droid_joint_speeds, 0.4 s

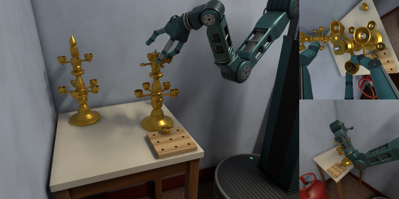R joints -17 44 108 -66 -96 -144, 600 -19 1042, 40 -39 -83, -39 74 -54, 71, tips 0 -80 153, 11 7 153, -33 19 153. Torso joints 565. Base. Camera 893 815 1252, -25 -88 -41, -96 29 -3

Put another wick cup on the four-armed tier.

[0.00, -0.11, 0.16, -0.01, -0.02, -0.05, 0.62, 0.000, 0.000, 0.000, 0.000, 0.000, 0.000, 0.000, 0.000, 0.000, 0.000, 0.000, 0.000, 0.000]
